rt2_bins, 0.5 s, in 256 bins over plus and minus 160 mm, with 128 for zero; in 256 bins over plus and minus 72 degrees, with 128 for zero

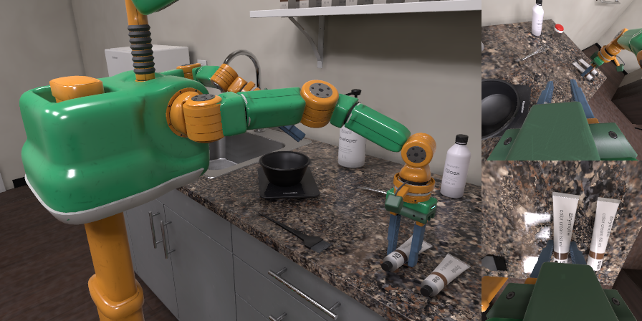R 352 -441 24, 0 1 -100, 0 -100 -1, 34. L 359 -151 213, 42 -69 -59, -58 -70 41, 34. Camera -282 -721 493, 58 72 -37, 77 -64 -4

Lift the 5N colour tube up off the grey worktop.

0 128 152 177 138 132 112 158 123 123 125 145 105 105 147
